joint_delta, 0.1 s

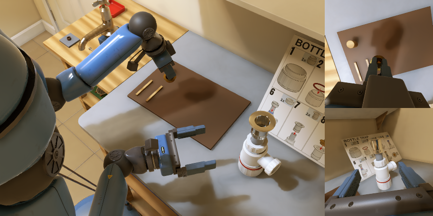R joints -48 -23 106 -92 -74 -83, 419 -159 162, 90 -44 0, -44 -90 0, 94. L joints -9 8 108 0 -99 -3, 526 145 116, 28 -5 -96, -20 -98 -1, 13. Torso joints 698. Camera 135 -481 884, 30 54 -79, 81 -58 -9

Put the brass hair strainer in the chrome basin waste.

L440533517500462521488
